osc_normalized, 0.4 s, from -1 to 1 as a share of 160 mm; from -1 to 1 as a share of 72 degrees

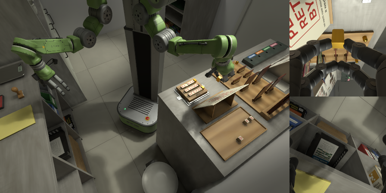R 503 -251 119, 0 0 -100, 0 100 0, 126, tips 18 -74 147, 18 74 147, -18 74 147, -18 -74 147. L 89 551 171, -42 25 -87, -58 -81 5, 13, tips 19 14 146, 18 -15 146, -18 -5 143, -18 7 143. Base. Camera 750 458 736, -52 -30 -80, -45 89 -4

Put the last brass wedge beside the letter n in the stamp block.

[0.000, -0.002, -0.001, 0.000, 0.000, 0.000, -1.00, 0.000, 0.000, 0.000, 0.000, 0.000, 0.000, 0.000, 0.000, 0.000, 0.000, 0.000, 0.000, -0.090, -0.418, -0.371, 0.014, -0.036, 0.016, 1.00, 0.000, 0.013, 0.005, 0.000, -0.017, 0.005, 0.000, -0.018, 0.007, 0.000, 0.012, 0.007, 0.000, 0.000, 0.000]
